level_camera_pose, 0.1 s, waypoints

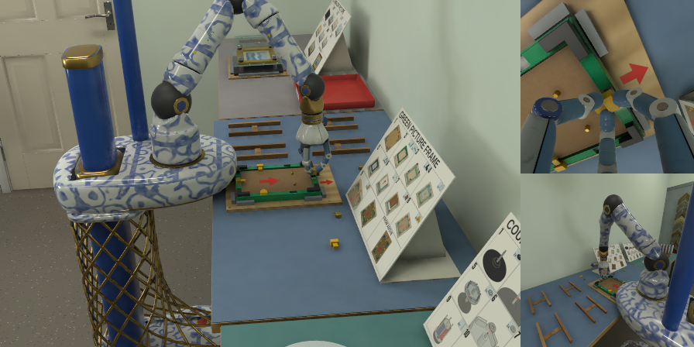R 119 843 1692, 0 100 0, 55 0 -84, 12, tips 0 -14 145, 14 7 146, -11 7 145. Base. Camera 901, -2 45 89, 100 4 0
R530711673500600500555500416012t500500500i500500500m500500500 B500500500

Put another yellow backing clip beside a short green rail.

R530713672502600499554499416009t501518489i472483478m526491483
